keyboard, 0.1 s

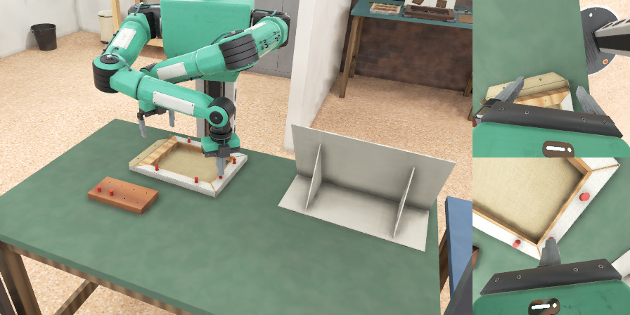R -28 730 1066, 1 100 1, 94 -1 33, 0. L -267 725 1326, 2 100 1, 76 -3 66, 110. Base. Camera 784, 2 54 84, 100 -3 0

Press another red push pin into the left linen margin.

R> a1 f3
